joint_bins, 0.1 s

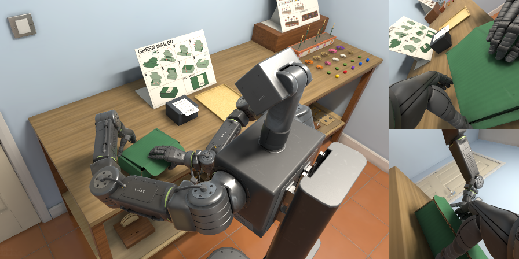R joints 61 32 -110 121 -34 -71 90, 454 15 863, 66 17 -73, 60 47 65, 81, tips 12 -10 103, 17 90 104, 4 90 105, -10 90 102, -24 88 86. L joints 67 20 -68 64 81 -69 -36, 601 61 870, -5 16 -99, -29 94 17, 81, tips 13 12 103, 17 -89 104, 3 -89 105, -10 -90 103, -23 -86 87. Torso joints 708. Base. Camera -147 551 1770, 47 -57 -67, -74 -67 5

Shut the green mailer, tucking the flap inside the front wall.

131 128 132 129 134 130 125 255 128 127 128 128 128 128 128 128 128 128 128 128 128 128 128 128 128 128 128 128 128 128 232 128 128 128 128 128 128 128 128 128 128 128 128 128 128 128 128 128 128 128
